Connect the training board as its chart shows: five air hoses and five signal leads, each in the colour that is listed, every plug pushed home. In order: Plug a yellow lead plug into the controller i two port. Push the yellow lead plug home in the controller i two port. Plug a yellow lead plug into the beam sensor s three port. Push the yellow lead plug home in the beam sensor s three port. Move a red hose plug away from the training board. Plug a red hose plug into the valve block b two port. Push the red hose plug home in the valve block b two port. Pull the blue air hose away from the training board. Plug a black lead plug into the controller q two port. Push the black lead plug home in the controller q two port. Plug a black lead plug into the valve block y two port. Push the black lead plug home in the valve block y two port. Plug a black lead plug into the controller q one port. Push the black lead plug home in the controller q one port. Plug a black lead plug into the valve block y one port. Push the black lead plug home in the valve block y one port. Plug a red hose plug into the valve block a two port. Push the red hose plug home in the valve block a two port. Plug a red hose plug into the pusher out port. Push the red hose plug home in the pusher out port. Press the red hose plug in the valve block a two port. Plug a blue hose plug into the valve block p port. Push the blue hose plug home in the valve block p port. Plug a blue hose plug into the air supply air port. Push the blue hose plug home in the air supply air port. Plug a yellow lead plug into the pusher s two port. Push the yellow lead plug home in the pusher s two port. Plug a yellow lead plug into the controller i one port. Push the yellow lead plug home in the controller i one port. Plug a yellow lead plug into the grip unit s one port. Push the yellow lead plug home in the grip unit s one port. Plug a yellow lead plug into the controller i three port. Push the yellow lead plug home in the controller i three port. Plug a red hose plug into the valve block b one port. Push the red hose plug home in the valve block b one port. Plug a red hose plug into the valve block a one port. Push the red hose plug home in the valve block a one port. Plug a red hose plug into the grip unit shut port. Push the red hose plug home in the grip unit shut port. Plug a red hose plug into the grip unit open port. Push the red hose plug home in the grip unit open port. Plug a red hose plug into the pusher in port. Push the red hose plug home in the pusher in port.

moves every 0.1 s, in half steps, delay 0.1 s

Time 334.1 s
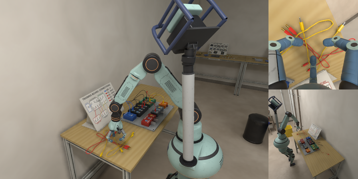C523 R469690482492599493401493508053t500465636i530517635m470517636e526558482

R555500570499462508500t500500499
R555500568499462506500t500499500
R554500566501464506500t500499501
R550502561501464508500
R547504559501464508500
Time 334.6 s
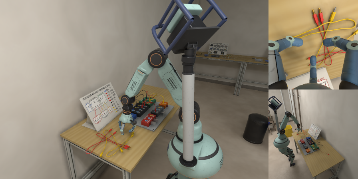C523 R483690500488599488405485474053t500465636i530517635m470517636e534555491

R543508554501464508500
R538514547503464508500
R535518541503464508500
R524516529501472506500
R514514518501480506500
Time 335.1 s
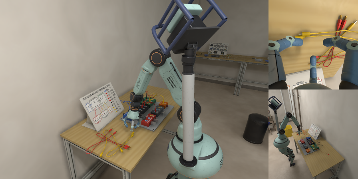C523 R493694512484597485419478446053t500465636i530517635m470517636e537556499

R509520511503478506500
R509528509503476506500
R505520505501484504500
R502508502
hold
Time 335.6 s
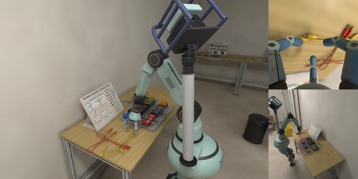C523 R494698514482597483429475434053t500465636i530517635m470517636e535558502

hold
R500514500
R498530502
R496538503
R498536502
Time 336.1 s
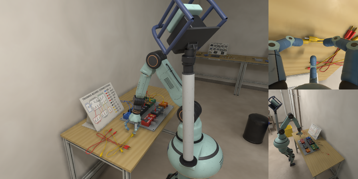C523 R494702514482597483429475434053t500465636i530517635m470517636e533561504

R500528502
R498520502
R488510500
R478502499
R476500499
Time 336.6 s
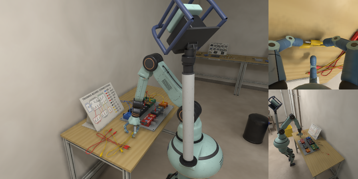C523 R491708514482597483429475434053t500465636i530517635m470517636e527566507

R476500499
R476500501
R478500501
R478500501
R480498499
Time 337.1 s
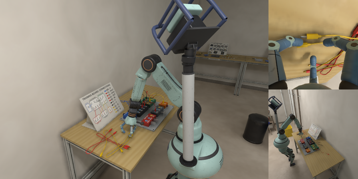C523 R485708514482597483429476434053t500465636i530517635m470517636e525567506

R488492500
R500484500
R504468501
R502458500
R500472500
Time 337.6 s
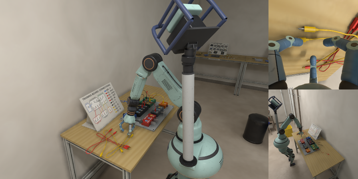C523 R484702514482597484429475434053t500465636i530517635m470517636e528563503

hold
hold
hold
R500498500
R500498498500498498500t500513497i490494497m510494497
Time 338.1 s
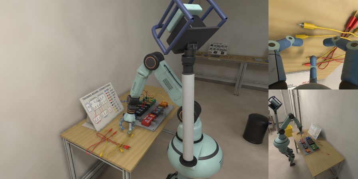C523 R484701514482597483429476434053t500465636i530517635m470517636e529563503

R500500498501496494500
R499502496502494488500t500510497m509495497
R499502494504494484500i494497499m506497499
R499500492507492479500t500502500i496498500m505497500
R501502492508488473500t500505499i498499499m501499499
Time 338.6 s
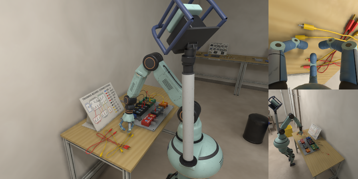C523 R484701513494599486430486430027t500478633i518510633m482511633e526564501

R501502490512486469500t500507498i496498497m503498497
R502502488514484468500t500500499i497499499m502499499
R500502486518484468500t500501498i494497497m506496497
R502504486522484469500t500499501i500500501m500500501
R502504484526482473500t500504500i497498499m503499499
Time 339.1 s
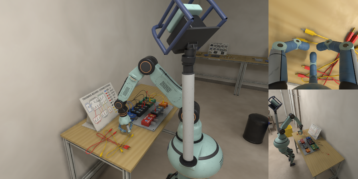C523 R486701510524597502441516421017t500482631i513508630m486508630e517569494

R504504482529482478500t500499501i503501502m497502502
R506504483532482484500t500498501i503501502
R506504483534482490500
R506502485531484496500
R504502488522490501500
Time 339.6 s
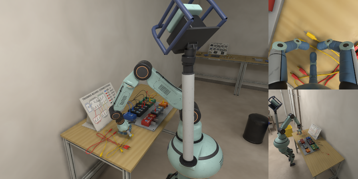C523 R487702507534588534458546422022t500481632i516509633m484510632e511572483

R505502491520492503500
R505502491524490505500
R504502488521490507500
hold
hold
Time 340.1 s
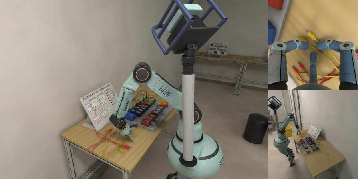C523 R488702505527582550461557428022t500481632i516509633m483510632e510573476

hold
R509506511
R519514523
R522522529500502500500
R521526527498502500500
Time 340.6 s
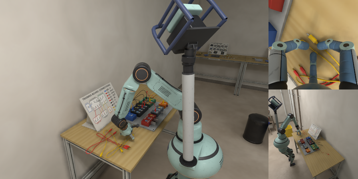C523 R491705509527582550461557428022t500481632i516509633m483510632e509574479

R514522518
R507516509500502500500
R503516504
R503520506
R503514504
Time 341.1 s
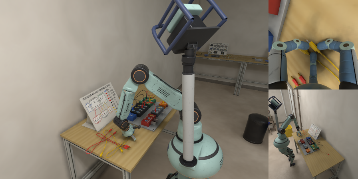C523 R493710512528582549460557428022t500481632i516509633m483510632e507577481

Rm500500501
Ri500501500
Rm500502502
Rm499502502
Rt500505500i496499501m503499502
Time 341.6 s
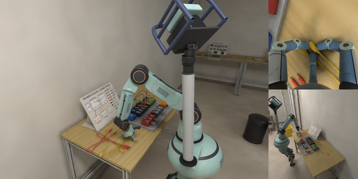C523 R493711512527583549460556428021t500481633i516508632m484508632e507577482

Rm503499501
R501504504t500505500i496498500m504499501
Rt500504500i496499500m505499500
Rt500501499i497499498m502500499
Rt500503498i494497496m505499497
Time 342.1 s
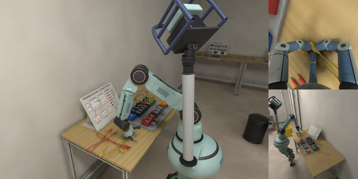C523 R493711512528582549460557428012t500486632i512507633m487506632e507577482

hold
Rt500503499m505499498
R502504500t500503499i493497496m506498497
R502506500
Rt500503499i492496495m507497496
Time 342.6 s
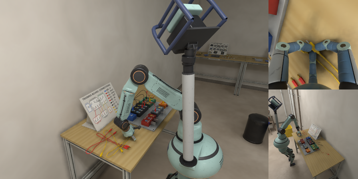C523 R493711512528582549460557428010t500488630i512506633m487505632e506578482

hold
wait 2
R502502502
R502492502
R502480502
R500466502m507499496
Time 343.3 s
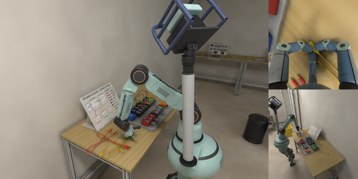C523 R494710512528582549460557428009t500490630i512505633m487505632e508576482

R500456500t500500501i494498496m506499497
R500448500
R500452500
R500464500
R500480500
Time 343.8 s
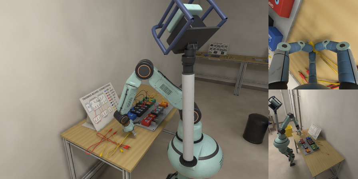C523 R494699513528583549460556428008t500490630i512505633m487505632e514569481

R498492500
hold
R500500500
hold
R500486500t500501500i493497496m507499496
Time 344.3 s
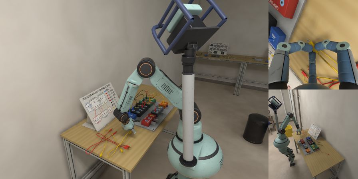C523 R493696513528582549460557428009t500490630i512505633m487505632e516567481

R502460502498504502500
R507432509491510505500
R517412524485516508500
R529406542480522511500i492497495
R542416560476522515500i492497494m508498495
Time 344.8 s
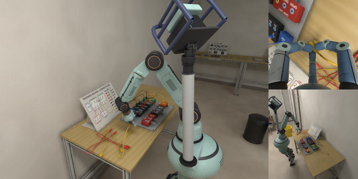C523 R497678517527588538449547428008t500490630i512505633m487505632e533554484

R549432571474522517500t500502499i491496494
R551454571474518517500m509497494
R549468571476516517500
R549480569478514517500m509497495
R548488567479512517500
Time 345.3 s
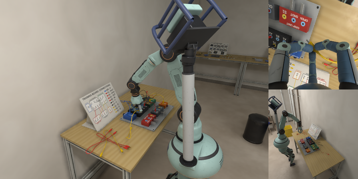C523 R510666535516598511431519430008t500491630i512505633m487505632e552546490

R549494567479510517500t500500501i493498496m506499497
R549496569479510519500t500499501i493498495
R551500571479510521500
R555500574479508521500
R558500576479508523500i493499496
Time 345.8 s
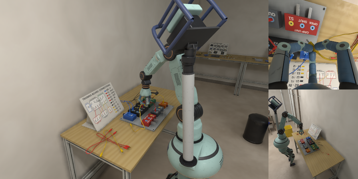C523 R523665554497599490424491436008t500490630i512505633m487505633e557548501

R562502581478508527500
R567502590480510530500
R570502596480510530500
R574502599480510532500
R575508601483510534500t500501500i493498495m506499496
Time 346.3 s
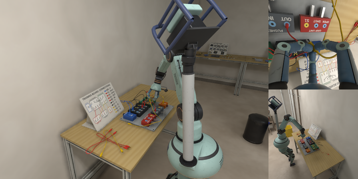C523 R541665578468590472426457448009t500490630i512505633m487505633e567558524

R575516601486512532500i492498495m507498496
R572532592488514531500i491497494m507498495
R564558581492514531500t500502499m508498495
R548568563495514526500
R527558538498510518500
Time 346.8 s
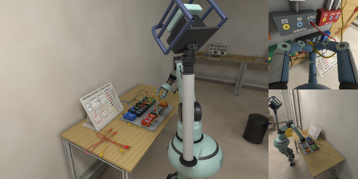C523 R557673600442575468436434460008t500490630i512505633m487505633e581577545

R510552515501508510500t500501500
R503570506501506508500
R503572504499506508500
R503542504
R500508500t500500501i492498495m506498496
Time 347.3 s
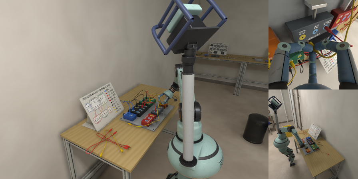C523 R560689604433568471441427465008t500490630i512505633m487505633e588593554

Ri493499496m505499497
hold
hold
R497504506498500500500t500499501
R493508509496500499500
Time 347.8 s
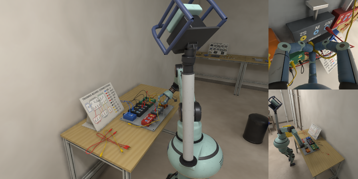C523 R560690604433569471440428465008t500490630i512505633m487505633e588594555

R493512509496500501500i494499496
R497510508496500501500
R500510502
R500508500
R498508500
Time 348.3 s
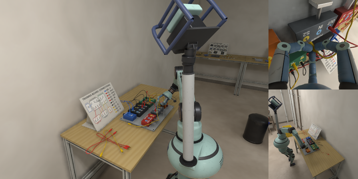C523 R559692606433567469441426467009t500489631i512505633m487505633e588598556

R498506500t500501500
R500504500
Ri494498496
hold
hold
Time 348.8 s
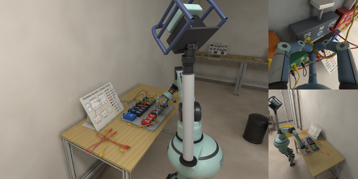C523 R559693606433567469441426467009t500490631i512506633m487505633e588599557

R500500500505500491500t500502498i492497494m508498495
R500500500509500481500t500504497i489495492m511496492
R500498500511500475500
R502500500511500475500i488495491m512496492
R502504500506500485500t500502499
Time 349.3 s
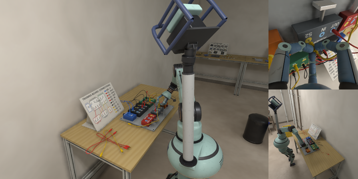C523 R559694606444579475430439462007t500492629i512505633m487504632e583591553

R502510500
R500510502i487495490m513496491
R500510502t500503499i485494489m515495490
R500508500i484493488m516495489
Rt500504499i483492487m517494488
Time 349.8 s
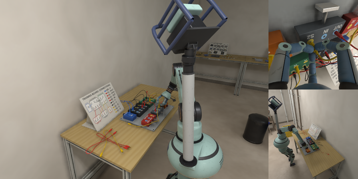C523 R559695606446581475429441462007t500493628i512506633m487504632e583591553

Rt500503499
Ri484493487m517495488
Rt500502500i487494491m513496492
Rt500501500i495498498m505498498
R500504500t500499500i501500500m499500500
Rt500496500i503501500m497501500
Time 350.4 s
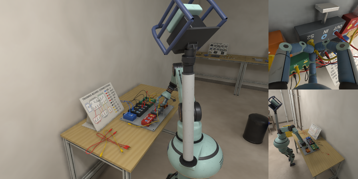C523 R559695606446581476429441462007t500493629i512506633m486505633e583591553

Rt500494501i505503500m495503500
Rt500492502i505504500m496504500
Rt500493503i503503500m499503500
Rt500494503
Rm501501500
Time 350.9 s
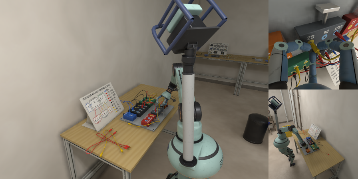C523 R559695606446581475429441462021t500483632i517509633m483509633e583591553

R500498500503500494500
R498496500506500489500
R496496499511500477500
R494498499515500466500
R492498497517498460500
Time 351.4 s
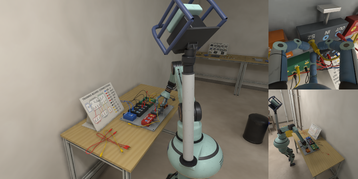C523 R559695606460590482420456458022t500481633i517510633m483509633e578585550

R494498497517498460500
R494498497517500460500
R494500497517500462500
R494500499516500468500
R496498499511500475500
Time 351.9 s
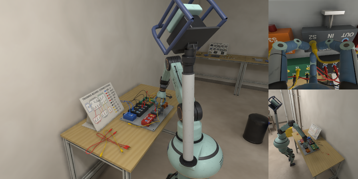C523 R558695606493600497412493454022t500481633i517510633m483509633e566576542

R498498500506500485500
hold
hold
Rt500505500i495497500m505498500
hold
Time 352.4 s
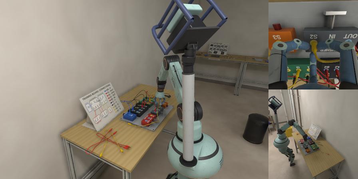C523 R558695606500600500411500454020t500482633i516509633m484509633e564575541

Rt500505500i495497500m505498500
Rt500504500m505497500
Rt500504500i500500499
Rt500502498i494497496m505497496
Rt500506494i487493490m511494490
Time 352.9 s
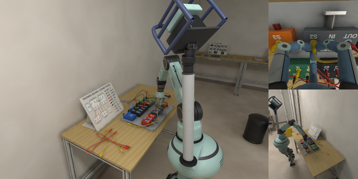C523 R558695606500600500411500454010t500489633i513507633m489506633e564575541

hold
R500500500t500505496i489494493m509495493
R500502500t500506496i488494492m510495492
R500506500i488494491
R500512500t500507495i487494491m511494491
R500520500t500508494i486493489m513493490
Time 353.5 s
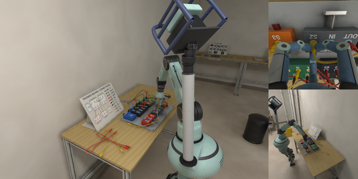C523 R558696606500600500411500454008t500489631i511506632m490506631e564575541

R500522500t500510493i484491487m515492488
R500522500t500511492i482490486m517491486
Rt500512491i480489484m518490484
Rt500513491i480489483m519489483
R500510500i479489483
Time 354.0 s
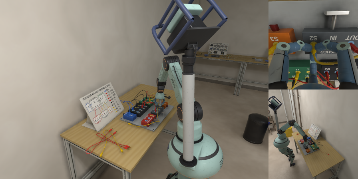C523 R558698606500600500411500454008t500489630i512506631m490506631e564576542

R500504500
R500500500
R500498500
hold
R500498500t500512491i481490484m518490484
hold
Rt500511492i482490485m517491485
hold
Rm516491486
hold
R500496500
Ri483491486
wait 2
R500498500t500505497i491495494m509496494
Rt500499500i499500500m501500500
Rt500498500i502501500m498501500
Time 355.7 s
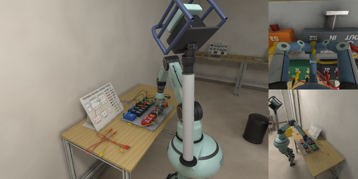C523 R558697606500600500411500454008t500488631i512506632m490505632e564576542

Rt500496500i503502500m496502500
Rt500495500i504503500m495503500
Rt500495501i504503500m495503500
Ri502502500
Rm499501501
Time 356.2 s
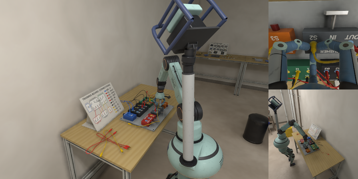C523 R558697606500600500411500454021t500482632i516509632m483509632e564576542

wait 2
R500494500
R500484500
R500468500
R500450500
R499434492500506500500
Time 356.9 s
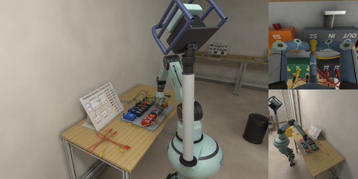C523 R558693606500600500411500454022t500481632i516509632m484509633e564574540

R497420479500516500500
R494414457500526500500
R489424430500532500500
R484442411498534500500
R477458400498534500500
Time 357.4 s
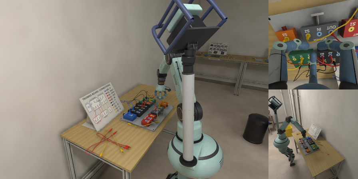C523 R556672594500600501404500473022t500481632i516509632m484509633e565557521

R471474397498536500500
R464486392498538500500
R455494397498542500500
R446500410498546502500
R447502432498544502500
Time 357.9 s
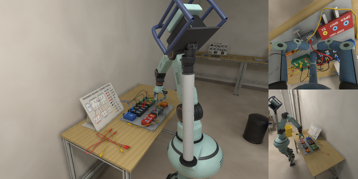C523 R547666567500600501400500509022t500481632i516509632m484509633e563547501

R459504460498534500500
R472522482498530500500
R477554489498534502500
R485556494500530502500
R492530497
